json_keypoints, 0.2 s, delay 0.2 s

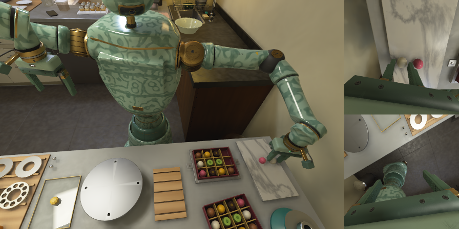R 343 -200 284, 0 1 -100, 0 -100 -1, 110. L 328 655 36, 0 0 -100, 0 -100 0, 33. Base. Camera 707 243 659, -66 -7 -75, -16 99 4
{"right": {"points": [343.3, -201.0, 404.3, 343.0, -135.3, 284.7, 343.2, -265.3, 283.9]}, "left": {"points": [328.4, 655.6, 155.9, 328.4, 628.5, 36.0, 328.2, 681.5, 35.8]}, "base": [0.0, 0.0, 0.000]}

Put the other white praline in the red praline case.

{"right": {"points": [343.4, -201.1, 404.3, 343.0, -135.4, 284.7, 343.2, -265.4, 283.9]}, "left": {"points": [329.0, 655.8, 156.1, 328.9, 631.8, 36.2, 328.8, 678.8, 36.0]}, "base": [0.0, 0.1, 0.000]}
